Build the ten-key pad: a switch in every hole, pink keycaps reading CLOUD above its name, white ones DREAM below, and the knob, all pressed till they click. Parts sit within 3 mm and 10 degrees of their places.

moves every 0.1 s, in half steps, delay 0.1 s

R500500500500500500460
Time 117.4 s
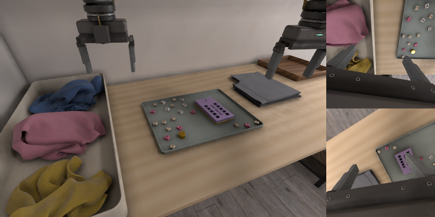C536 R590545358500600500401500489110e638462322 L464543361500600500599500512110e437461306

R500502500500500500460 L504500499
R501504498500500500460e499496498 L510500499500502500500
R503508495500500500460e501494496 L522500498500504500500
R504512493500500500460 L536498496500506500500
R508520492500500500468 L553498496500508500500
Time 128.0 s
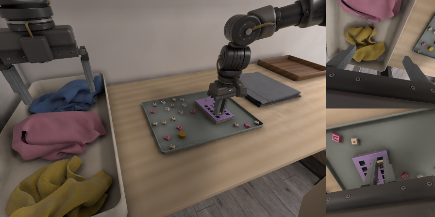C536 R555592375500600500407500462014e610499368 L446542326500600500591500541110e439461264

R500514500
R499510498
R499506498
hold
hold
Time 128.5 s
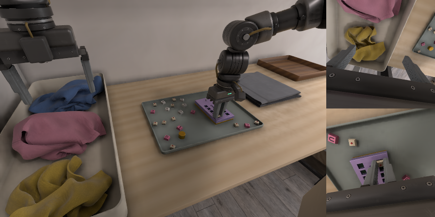C536 R555595375500600500407500462014e609500368 L446542326500600500591500541110e439461264

R500500500500500500510
R500500500500500500504
hold
hold
R500494500
R500482500
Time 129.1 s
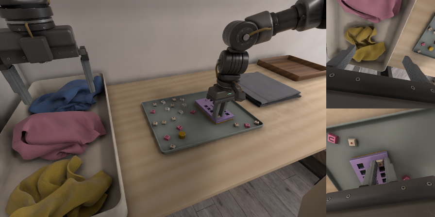C536 R555595375500600500408500462018e609500368 L446542326500600500591500541110e439461264

R499478498500500500490
hold
hold
hold
R500504500
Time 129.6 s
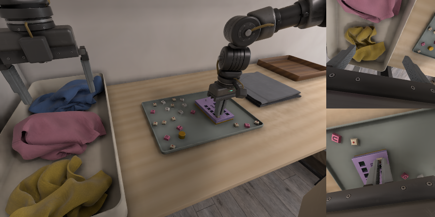C536 R555592375500600500407500462007e610499368 L446542326500600500591500541110e439461264

R500512500
R500520500
R500526500
R500524500
R500524500
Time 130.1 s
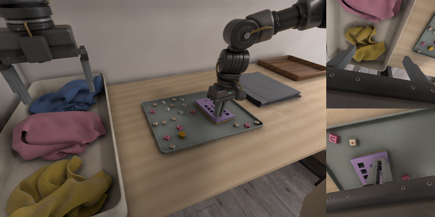C536 R555594375500600501408500462007e609500368 L446542326500600500591500541110e439461264

hold
hold
hold
R500510500498500501520
R502496499e501492498
R509478495498504501500
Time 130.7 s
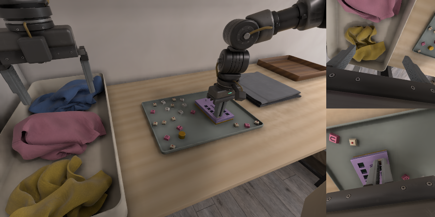C536 R555594375500600501408501462007e609500368 L446542326500600500591500541110e439461264

R520462490498508501500
R543468477500514500500
R562488468500516500500
R568512468500518500500
R558522477500516500500
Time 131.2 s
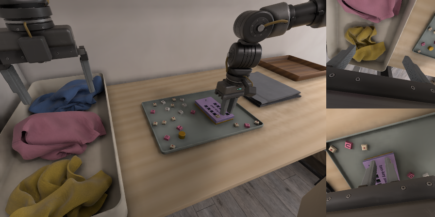C536 R563589371500600500405500470027e619500363 L446542326500600500591500541110e440461264

R539526485500512500500
R520522490500510500500
R509514493
hold
hold
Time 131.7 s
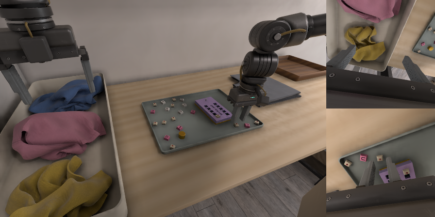C536 R572594367500600500402500480027e627504358 L446542326500600500591500541110e440461264

hold
R498514501500498500500
R498528501500496500500
R500532500
R500524500500498500500
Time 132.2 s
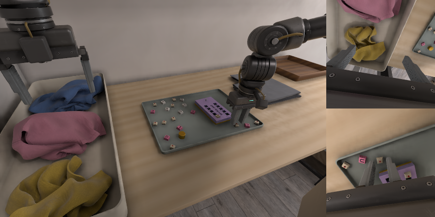C536 R572598368500600500402500478027e626505358 L446542326500600500591500541110e440461264

R500512500
R499504498
hold
R499500498500500500473
hold
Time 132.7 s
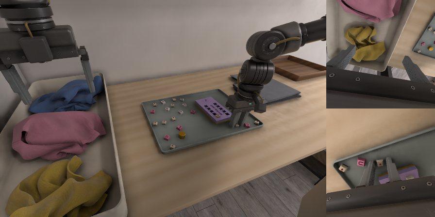C536 R572600368500600500403500477027e626505359 L446542326500600500591500541110e440461264

hold
hold
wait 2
R500486500
R496472501500498500500
R484458511500494500500
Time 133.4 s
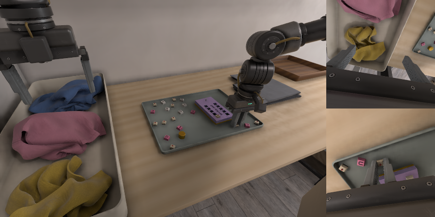C536 R572600368500600500403500477014e626505359 L446542326500600500591500541110e440461264

R469454521500490500500
R449460533500488500500
R437472541499486498500
R435486543499486498500
R442496537500486500500
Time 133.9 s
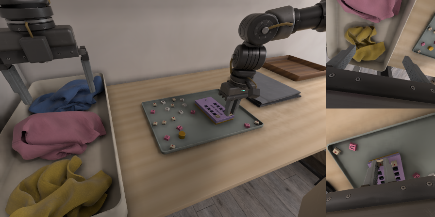C536 R563590373500600500405500469014e618501364 L446542326500600500591500541110e440461264

R458506526502490501500
R474512518502494501500
R490512507
R497504503500498500500
hold
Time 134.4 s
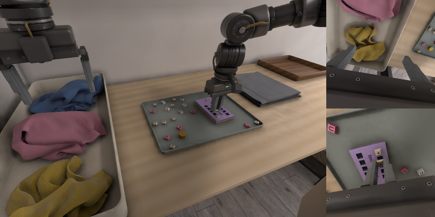C536 R553591380500600500407500462014e608500369 L446542326500600500591500541110e440461264

hold
hold
R500504500
R500510500
R499514498
R499516498
